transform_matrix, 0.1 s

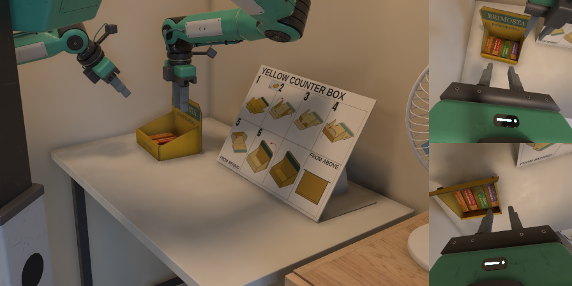R 570 -121 161, 1 0 -100, -72 -69 -1, 35. L 524 33 206, 53 -35 -77, -65 -75 -10, 35. Base. Camera -785 -590 594, 90 25 -36, 27 -96 1
right matrix: 0.690 -0.724 0.013 0.570 -0.724 -0.690 0.001 -0.121 0.008 -0.011 -1.000 0.161; gripper: 0.035
left matrix: 0.548 -0.649 0.527 0.524 -0.556 -0.754 -0.351 0.033 0.625 -0.101 -0.774 0.206; gripper: 0.035
base: 0.000 0.000 0.000

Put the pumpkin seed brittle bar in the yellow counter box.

right matrix: 0.690 -0.724 0.005 0.546 -0.724 -0.690 0.000 -0.150 0.003 -0.003 -1.000 0.173
left matrix: 0.548 -0.649 0.527 0.524 -0.556 -0.754 -0.350 0.033 0.624 -0.101 -0.774 0.206
